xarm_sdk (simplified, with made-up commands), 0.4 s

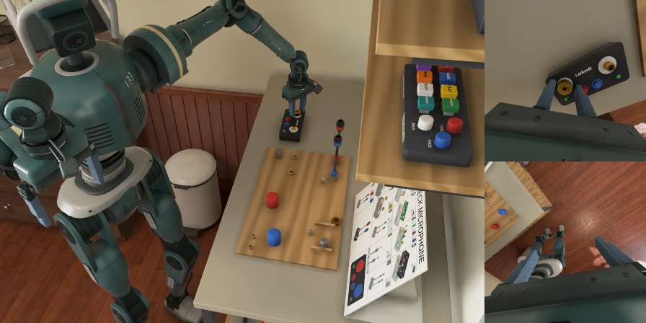R 321 -264 534, 0 0 -100, 0 -100 0, 110. L 214 684 54, 0 0 -100, -31 -95 0, 37. Base. Camera 931 -518 1152, -46 55 -69, 80 59 -6
right.set_servo_cartesian([321.1, -264.5, 533.5, -179.9, 0.0, 0.0])
right.set_gripper_position(850)
left.set_servo_cartesian([214.2, 683.5, 54.2, -179.9, 0.1, -17.9])
left.set_gripper_position(283)
base.move(0.0, 0.0, 0.0)

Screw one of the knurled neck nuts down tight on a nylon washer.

right.set_servo_cartesian([321.1, -264.6, 533.5, -180.0, 0.0, 0.0])
left.set_servo_cartesian([214.0, 683.6, 55.1, -179.9, 0.1, 5.0])
left.set_gripper_position(105)
